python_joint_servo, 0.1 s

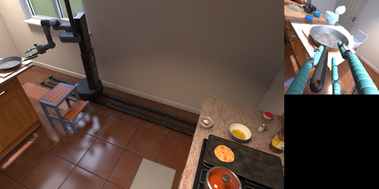R joints -9 -88 65 111 -129 87 -91, 441 450 113, 89 35 -28, 40 -34 85, 56. Torso joints 871. Base. Camera -945 2271 1131, 2 -75 -66, -100 -3 0
arm.servo_j([-0.157, -1.533, 1.139, 1.945, -2.247, 1.511, -1.582])
arm.gripper.move(0.056)
torso.move(0.871)
base.move(0.000, 0.000, 0.000)

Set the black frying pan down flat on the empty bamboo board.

arm.servo_j([-0.172, -1.545, 0.909, 2.089, -2.106, 1.355, -1.679])
arm.gripper.move(0.055)
